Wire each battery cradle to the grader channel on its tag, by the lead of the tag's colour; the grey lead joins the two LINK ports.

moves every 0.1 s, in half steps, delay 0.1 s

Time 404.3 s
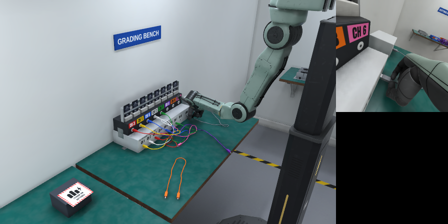C526 R544709650481596518564498577000t522541629i525566631m508552585r487548576e595644549

R489500508t503525485i505478485m500500496r500500497
R482498513t504527483i506475482m500500496r500501497
R478498517t505530480i507472479m500500496r500501497
R473498518m500500496r500501497
R472496519t505530479m500501497r500501497
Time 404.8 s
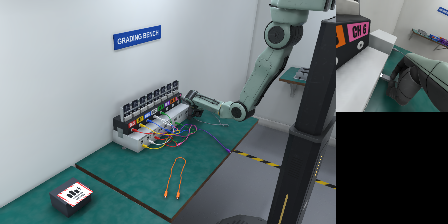C526 R544709650481597518564499577000t522544629i525565631m508552579r487549571e594644550

R472496519i507471478
R470496517
R469498516t505530479m500501499r500502499
hold
R470498517501498502500
R472498519
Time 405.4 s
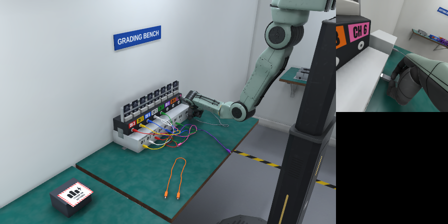C526 R544709650481597518565498576000t522544629i525566631m508554576r487552567e593644550

hold
R470498520
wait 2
R474496515
R477496512
R476496511
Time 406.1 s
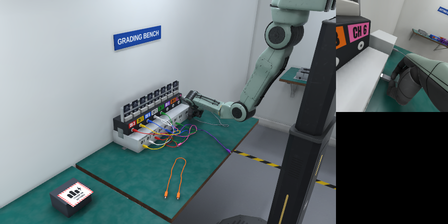C526 R544709650481596518564499577000t522545630i525566632m508554576r487552567e594644550

R471496511
R471496514
R469494518t505530478i507469476
R470496520
R471496522
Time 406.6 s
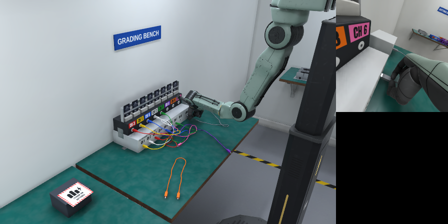C526 R543709650481597518565499576000t522545630i525566632m508554576r487552567e593644550

R474498522
R474498522
R473500520
hold
R472500519
R470498517
hold
